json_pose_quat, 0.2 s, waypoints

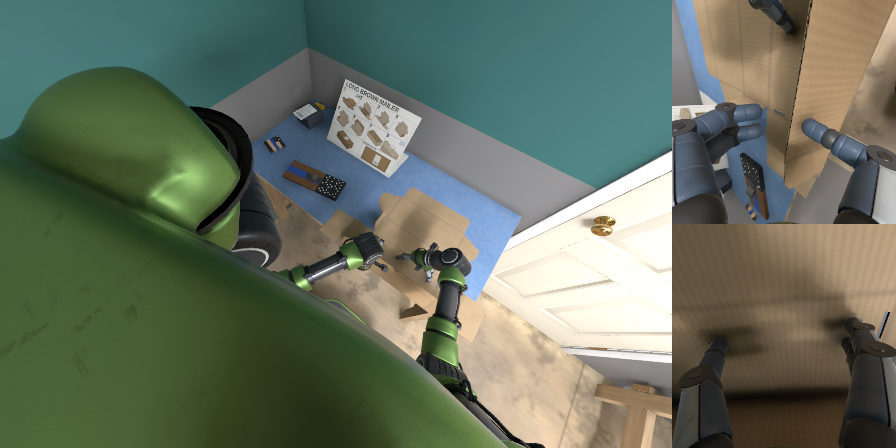R 467 -53 867, 1 -1 -100, 4 -100 1, 126, tips 0 -74 146, 12 73 147, -12 73 147. L 396 114 935, 63 3 -77, -77 -4 -63, 38, tips 0 26 129, 12 -29 131, -12 -29 131. Base. Camera 77 41 1778, 34 28 -90, 64 -77 0
{"right": {"position": [0.467, -0.053, 0.867], "rotation": [0.003, 1.000, 0.018, 0.004], "gripper": 0.126, "thumb": [0.000, -0.074, 0.146], "index": [0.012, 0.073, 0.147], "middle": [-0.012, 0.073, 0.147]}, "left": {"position": [0.396, 0.114, 0.935], "rotation": [0.243, -0.681, 0.651, -0.232], "gripper": 0.038, "thumb": [0.000, 0.026, 0.129], "index": [0.012, -0.029, 0.131], "middle": [-0.012, -0.029, 0.131]}, "base": [0.000, 0.000, 0.000]}

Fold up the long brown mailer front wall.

{"right": {"position": [0.464, -0.055, 0.856], "rotation": [0.000, 1.000, 0.023, 0.000], "gripper": 0.115, "thumb": [0.000, -0.071, 0.147], "index": [0.012, 0.072, 0.148], "middle": [-0.012, 0.068, 0.149]}, "left": {"position": [0.360, 0.113, 0.937], "rotation": [0.246, -0.680, 0.649, -0.236], "gripper": 0.041, "thumb": [0.000, 0.029, 0.130], "index": [0.012, -0.030, 0.131]}}
